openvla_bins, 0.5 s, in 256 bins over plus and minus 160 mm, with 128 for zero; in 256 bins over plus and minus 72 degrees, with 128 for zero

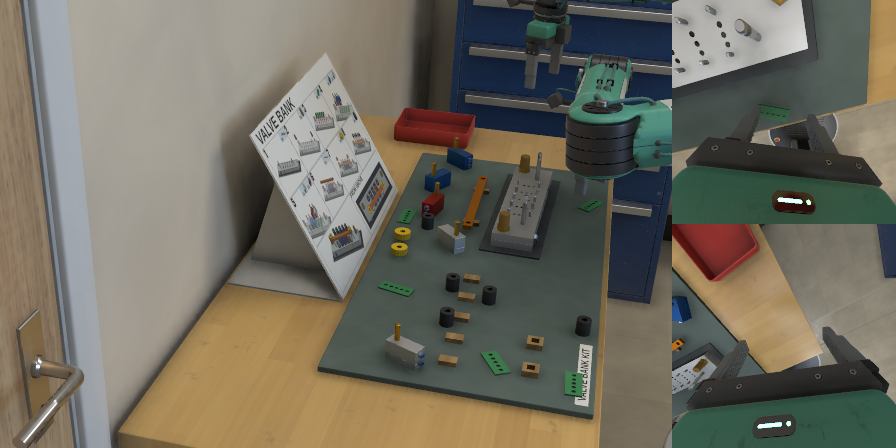R 435 -314 2131, -2 89 46, 57 -37 73, 110. L 479 -79 1898, -2 89 46, 67 -33 66, 68. Base. Camera 837, 2 -89 -46

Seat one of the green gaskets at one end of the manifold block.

128 128 128 128 128 128 255 128 137 114 129 129 129 157 128 128 128
